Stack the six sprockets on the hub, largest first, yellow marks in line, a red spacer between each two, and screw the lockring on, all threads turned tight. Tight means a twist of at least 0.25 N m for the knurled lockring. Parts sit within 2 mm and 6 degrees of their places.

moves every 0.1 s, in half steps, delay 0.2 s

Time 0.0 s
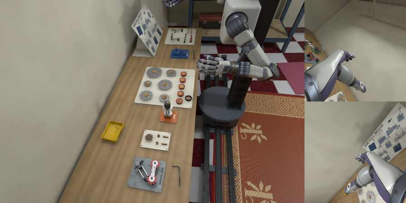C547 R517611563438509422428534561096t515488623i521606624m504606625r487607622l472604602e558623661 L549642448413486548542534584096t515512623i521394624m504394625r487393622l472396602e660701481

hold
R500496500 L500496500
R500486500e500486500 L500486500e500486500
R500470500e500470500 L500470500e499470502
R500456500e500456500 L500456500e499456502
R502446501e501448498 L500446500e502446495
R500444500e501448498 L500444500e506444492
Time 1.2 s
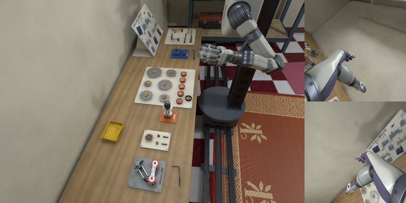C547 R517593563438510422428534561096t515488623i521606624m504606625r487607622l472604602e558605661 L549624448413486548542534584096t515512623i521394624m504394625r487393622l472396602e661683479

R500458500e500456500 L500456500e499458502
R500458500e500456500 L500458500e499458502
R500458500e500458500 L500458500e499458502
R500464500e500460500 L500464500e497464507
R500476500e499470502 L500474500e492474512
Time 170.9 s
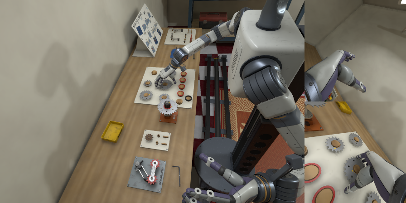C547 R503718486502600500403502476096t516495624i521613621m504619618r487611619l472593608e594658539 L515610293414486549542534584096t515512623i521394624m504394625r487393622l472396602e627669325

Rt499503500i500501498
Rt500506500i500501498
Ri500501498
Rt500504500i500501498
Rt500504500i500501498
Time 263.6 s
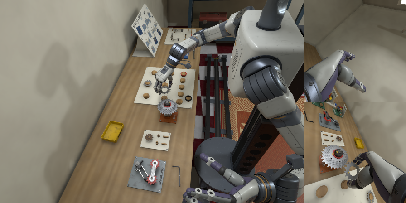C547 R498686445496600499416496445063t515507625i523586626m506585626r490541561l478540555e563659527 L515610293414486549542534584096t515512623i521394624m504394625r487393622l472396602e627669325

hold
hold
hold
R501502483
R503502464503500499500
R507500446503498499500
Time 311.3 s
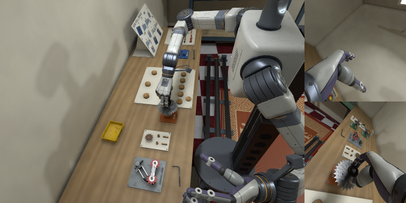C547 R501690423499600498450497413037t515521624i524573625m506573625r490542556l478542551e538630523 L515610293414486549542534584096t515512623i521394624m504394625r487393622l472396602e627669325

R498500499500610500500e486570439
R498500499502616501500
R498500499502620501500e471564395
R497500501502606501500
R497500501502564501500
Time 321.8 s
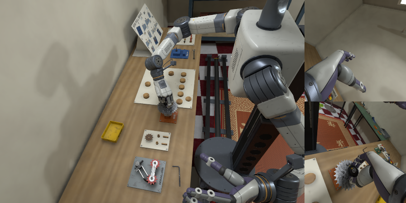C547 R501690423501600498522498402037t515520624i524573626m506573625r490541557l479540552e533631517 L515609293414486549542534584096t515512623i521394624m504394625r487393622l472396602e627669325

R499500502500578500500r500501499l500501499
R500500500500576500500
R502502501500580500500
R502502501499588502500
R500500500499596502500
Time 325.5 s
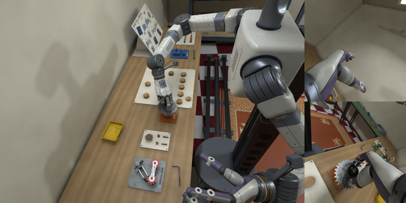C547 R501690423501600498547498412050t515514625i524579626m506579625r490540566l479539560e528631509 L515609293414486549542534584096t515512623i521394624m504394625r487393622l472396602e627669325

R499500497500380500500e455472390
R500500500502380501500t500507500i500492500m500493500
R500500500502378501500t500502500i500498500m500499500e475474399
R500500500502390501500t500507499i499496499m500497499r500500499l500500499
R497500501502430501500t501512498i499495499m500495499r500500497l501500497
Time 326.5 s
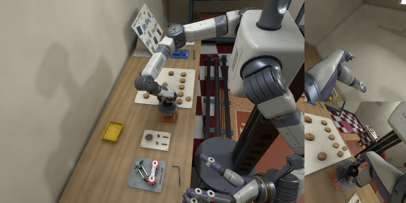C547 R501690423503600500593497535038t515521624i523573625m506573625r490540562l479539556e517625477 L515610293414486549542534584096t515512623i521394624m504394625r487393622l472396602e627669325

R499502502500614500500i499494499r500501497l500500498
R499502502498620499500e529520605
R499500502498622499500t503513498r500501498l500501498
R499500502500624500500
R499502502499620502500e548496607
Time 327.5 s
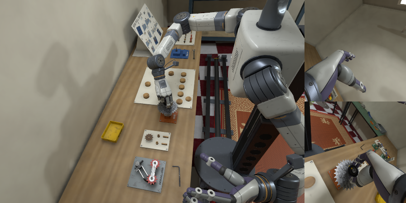C547 R501690423501600498521498402037t515521624i524573625m506573625r490541556l478541551e531626516 L515610293414486549542534584096t515512623i521394624m504394625r487393622l472396602e627669325

R500502500498566499500t502512497e504470511
R500502500498564499500
R502502501500568500500t502509498i499495499m500497499
R501502498500580500500
R500502500500592500500t503510499i499494499m500495499
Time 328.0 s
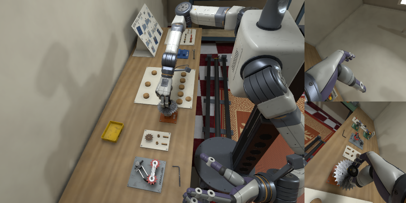C547 R501690423499600498456498410037t515521624i524573626m506573625r490543556l478542551e534619522 L515610293414486549542534584096t515512623i521394624m504394625r487393622l472396602e627669325

R498500499500602500500t503512498i499493499
R498500499500612500500e479572436
R498500499502620501500
R498500499502622501500t502513498
R498500499502590501500e478548413
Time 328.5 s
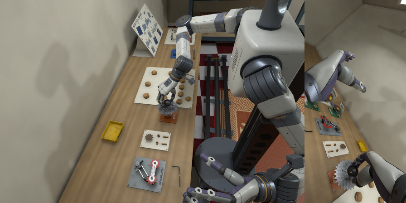C547 R501690423498600498404498473037t516520624i524573626m506573625r490543556l478542551e532638511 L515610293414486549542534584096t515512623i521394624m504394625r487393622l472396602e627669325

R498500499502544501500
hold
hold
hold
Rt502509498i499496499m500497499
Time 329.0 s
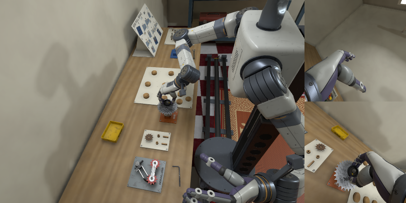C547 R501690423497600500403497524037t515520625i524572625m506572625r490543556l478542551e529644500 L515610293414486549542534584096t515512623i521394624m504394625r487393622l472396602e627669325

Rt500502500i500499500m500499500
R499502502500498500500t500499500i500502500m500502500
R500502500500490500500t500497500i500504500m500504500
R500502500500452500500t500495500i500507500m500507500r500499501l500500501
R499502502501410498500t500495500m500505500r500498504l501498503e520450582
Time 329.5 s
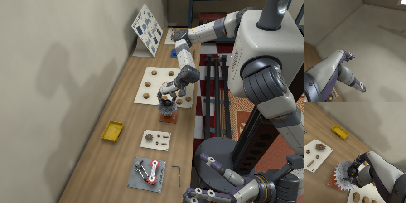C547 R501690423497600500403497523040t515518625i524573626m506573625r490543556l478542551e529644500 L515610293414486549542534584096t515512623i521394624m504394625r487393622l472396602e627669325

R501500503501386498500i500503500l501497504
R501500503500382500500t500498500r500499506l500499503e528426589
R502500501497384501500l500500502
R503500499498390499500t500501500r500500504l500500502e502404538
R501498498498406499500e487400509
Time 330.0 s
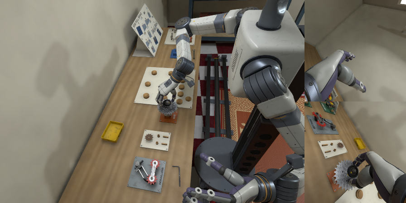C547 R501691423498600500416498445052t515513625i524580626m506579625r490541562l478540555e535629520 L515609293414486549542534584096t515512623i521394624m504394625r487393622l472396602e627669325

R498498499498426499500m501500500r500500502l500500502
R497498501498438499500t500501500
R497498501498442499500r500499501l501500502
R497498501498438499500r500499501e500536496
R498500499498432499500e506584496
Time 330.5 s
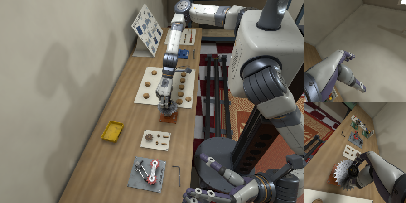C547 R501690423499600499472498404051t515514625i524580626m507579625r490541565l478539558e531611519 L515610293414486549542534584096t515512623i521394624m504394625r487393622l472396602e627669325

R500500500498426499500l500500501e505600485
R500500500500416500500e488580457
R501500498500400500500
R502500496500386500500
R501500498500380500500e452500397
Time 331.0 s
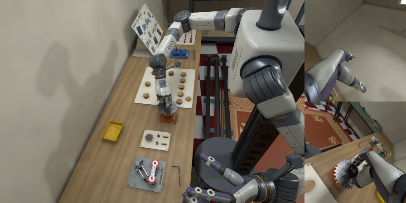C547 R501690423501600498535498406051t515514625i524580626m507579625r490540566l479539560e529630512 L515609294414486549542534584096t515512623i521394624m504394625r487393622l472396602e627669325

R498500499502380501500
R498500499502380501500e457472386
R500502500502380501500t500511500i500489500m500490500e465466392
R500500500501380503500t500504500i500498500m500499500e477480404
R498500499501400503500t500509498i500496499m499496499r500501498l500500498
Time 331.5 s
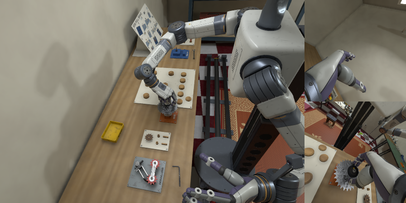C547 R501690423503600498598497481050t515514625i524579626m507579625r490540566l479539560e519627486 L515610293414486549542534584096t515512623i521394624m504394625r487393622l472396602e627669325

R498502499504444502500t500512498i499496499m499496499r500500497l501500497e498502462
R498502504t500512498r500500497
Rt500512498i500494499m500495499r500500497l501501497
R499500502501522503500t500513498i500494499m500495499r500500497
R499500502501566503500r500500497l500500498e506504545
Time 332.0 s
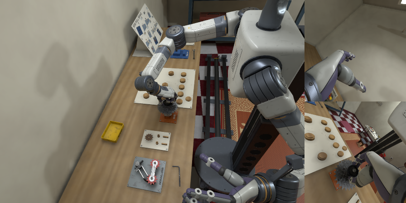C547 R501690423503600500593497536039t516520624i523574625m506574625r490540563l479539557e518627477 L515610293414486549542534584096t515512623i521394624m504394625r487393622l472396602e627669325

R499502502500602500500r500500497l500500498
R501500503500618500500l500500498
R501502503500622500500r500501497l500501498
R501500503500620500500
R500500500498620499500e547510609
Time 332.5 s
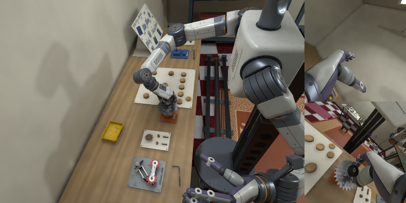C547 R501690423502600500595498468038t514521624i524573625m506574625r490540559l479540553e522631494 L515610293414486549542534584096t515512623i521394624m504394625r487393622l472396602e627669325

R500502500499620502500t504512497m500494498r499501499l500501499
R500500500499616502500
R500500500499602502500
R500502500498590499500i499494499r500502499e529476553
R500500500500584500500e516460538
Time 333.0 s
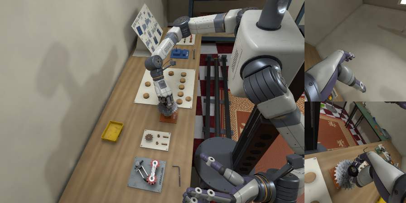C547 R501690423501600498523498403037t515521624i524574625m506573625r490542556l478542551e533631517 L515609293414486549542534584096t515512623i521394624m504394625r487393622l472396602e627669325

R500500500500578500500
R500500500500576500500
R500502500500578500500
R501502498500586500500
R500500500499596502500
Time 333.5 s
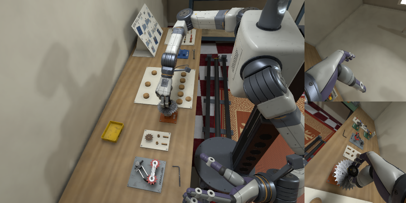C547 R501690423499600498455498411037t515521624i524573625m506573625r490543556l478542551e537629523 L515610293414486549542534584096t515512623i521394624m504394625r487393622l472396602e627669325

R498500499499606502500
R498500499500616500500e482574424
R496500498502622501500
R496500498502616501500e472560391
R498500499502580501500
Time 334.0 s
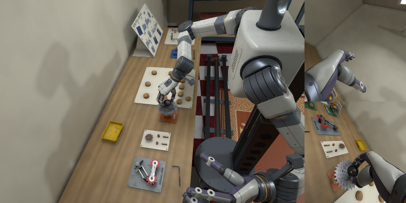C547 R501690423498600498402498478038t515521624i524573625m506573625r490543556l478542551e535646510 L515609293414486549542534584096t515512623i521394624m504394625r487393622l472396602e627669325

R498500499503536499500t504514498i498495499m501496499
hold
hold
R497500501502500501500
hold
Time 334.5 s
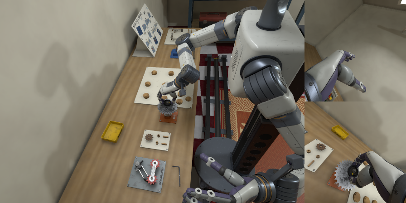C547 R501690423497600500403498524038t515520624i523573625m506573625r490543556l478542551e533652500 L515610293414486549542534584096t515512623i521394624m504394625r487393622l472396602e627669325

hold
Rt502507499i500497500m500498500
Rt500501500i500499500m500499500
R498500499501498498500t500498500i500502500m500502500
R498502499501492498500t500496500i500504500m500504500
R500502500500456500500t500496500i500505500m500505500
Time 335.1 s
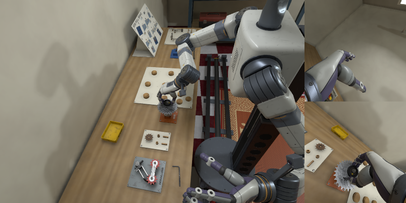C547 R501690423497600501403497523040t515518624i523573625m506573625r490543556l478542551e533651500 L515610293414486549542534584096t515512623i521394624m504394625r487393622l472396602e627669325

R501502503500418500500i500503500m500503500e516456582
R502500505500394500500
R501500503500388500500e523432589
R500500500498388499500
R500500500498394499500e506420551
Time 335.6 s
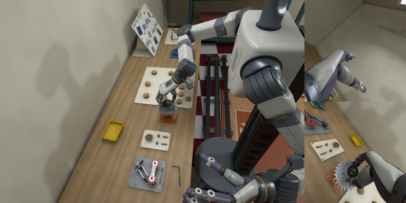C547 R501690423498600500409498458049t515514624i523578625m506578625r490543556l478542551e537641516 L515609293414486549542534584096t515512623i521394624m504394625r487393622l472396602e627669325

R500498500498404499500e490414526
R500498500498418499500
R499498502498426499500
R497500501498428499500
R497500501498430499500
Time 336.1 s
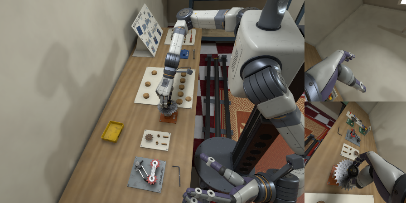C547 R501690423499600499465498406049t515514624i523578625m506579625r490543556l478542551e535623522 L515610293414486549542534584096t515512623i521394624m504394625r487393622l472396602e627669325

R499500497498428499500e493544477
R501500498500418500500e490562465
R502500501500400500500
R500498500500392500500r500499502l500499501
R499500497500388500500t500504500i500498500m500500501r500498507l501498506e453502409
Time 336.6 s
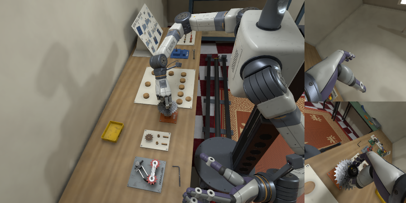C547 R501690423501600498533498406050t515514624i523578625m506580625r490543556l478542551e531630514 L515610293414486549542534584096t515512623i521394624m504394625r487393622l472396602e627669325

R499500497500388500500t500505500i500496500m500500501r500497510l501497508
R500500500500390500500t500506500i500498500m500498500r500499507
R500500500500418500500t500510499i500496500m500494499r500500501l500501500e471486423
R500502500502460501500t501513498i500494499m500492498r500500497l501500497
R499502502r500500497l501500497
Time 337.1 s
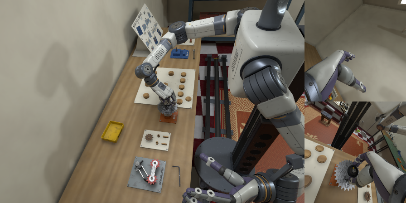C547 R501690423503600498594497467041t516519624i523575625m506576625r490541565l479539559e521630492 L515610293414486549542534584096t515512623i521394624m504394625r487393622l472396602e627669325

R501502503502502501500t500513498i499493499m500495499r500500497l501501498
R501502503502532501500r500500497l500500498
R502502501502572501500l500500498
R501502503500602500500r500500497l500500498e537512593
R499502502498610499500
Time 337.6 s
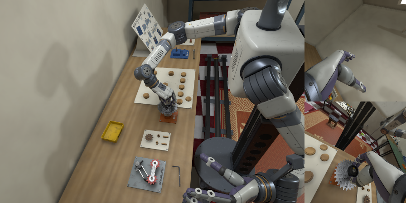C547 R501690423502600499587498450037t514521624i524573625m507574625r490540560l479539554e523630497 L515610293414486549542534584096t515512623i521394624m504394625r487393622l472396602e627669325

R500502500498612499500t503513497r500501498l500501498
R500502500499612502500e546484587
R500500500499604502500
R498502499499590502500r499501499l500501499
R500502500498580499500
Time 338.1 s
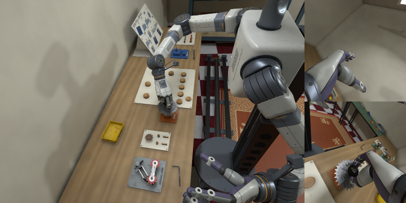C547 R501690423500600498520498402037t514521624i524574625m507574625r490541557l478541552e531630515 L515609293414486549542534584096t515512623i521394624m504394625r487393622l472396602e627669325

R500502500500578500500e520506524
R500502500500576500500i499493499r500501499
R500502500500578500500
R498502499500588500500
R498502499500600500500t504512498
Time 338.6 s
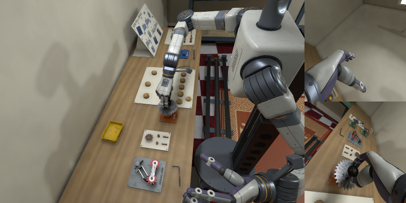C547 R501690423499600498447498415037t514521624i524573625m507574625r490542556l478541551e538630523 L515610293414486549542534584096t515512623i521394624m504394625r487393622l472396602e627669325

R498502499500608500500
R498500499502612501500e479566425
R498500499502614501500
R496500498502610501500
R497500501502578501500
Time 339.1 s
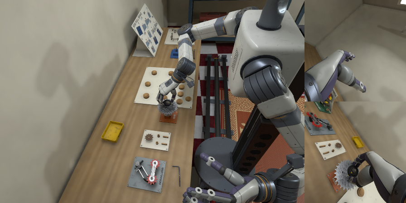C547 R501690423498600499401497489038t514520624i524573625m507573625r490543556l478541551e536647510 L515610293414486549542534584096t515512623i521394624m504394625r487393622l472396602e627669325

R497500501503538499500t506514497e488514457
R499500502503510499500
hold
hold
Rt504509499i499497500m500498500
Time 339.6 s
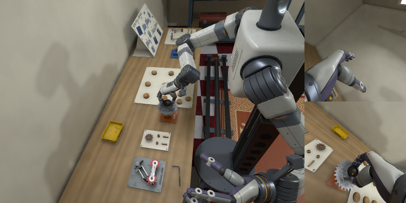C547 R501690423497600500403497523038t514520624i524573625m507573625r490543556l478541551e534652500 L515610293414486549542534584096t515512623i521394624m504394625r487393622l472396602e627669325

Rt500501500i500499500m500499500
R500502500500500500500t500498500i500502500m500502500
R500502500500492500500t500496500i500504500m500504500
R500502500500454500500t500495500i500506500m500506500r500499501l500499501
R500502500500414500500t501495500m500504500r500497503l501498503e516454582
R501502503500390500500t501496500r500498506l501498505
R501500503500384500500
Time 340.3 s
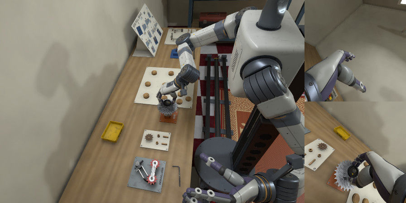C547 R501690422497600500400497504048t514515624i524578626m507578625r490542557l478541552e535648507 L515610293414486549542534584096t515512623i521394624m504394625r487393622l472396602e627669325

R502500501500386500500r500500503e515424573
R501500498498388499500t500501500r500500502l500500502e497406549
R500498500498400499500r500500502
R500498500498416499500i499500500r500500502l500500502
R497498501498426499500t500501500r500500502
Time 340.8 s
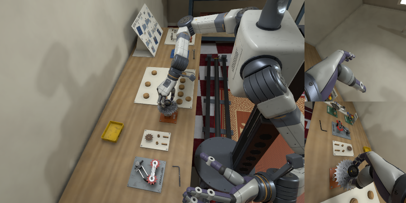C547 R501691423498600499440498420051t515513624i524580625m507579625r490540563l478539557e536629523 L515610293414486549542534584096t515512623i521394624m504394625r487393622l472396602e627669325

R497500501498428499500r500500502l501500502
R498500499498428499500e489518480
R501500498498426499500e495560472
R501500498498416499500e491574456
R500500500500400500500t500501500i500499500m500499500
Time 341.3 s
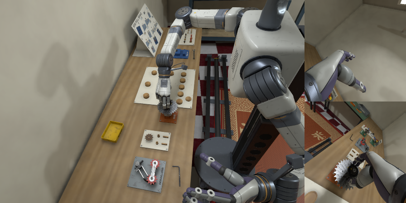C547 R501690423500600498501498400051t515514624i523580625m507579625r490540566l479539560e533627519 L515610293414486549542534584096t515512623i521394624m504394625r487393622l472396602e627669325

R501500498500416500500t500504500i500498500
R499502497500454500500t500508500i500496500m500497500r500500498l500500498
Rt500509499i500496499m500496499r500500497l500500497
Rt499499500i501500500m499500500r500500501l500500501
Rm500501500r500500502l500500502
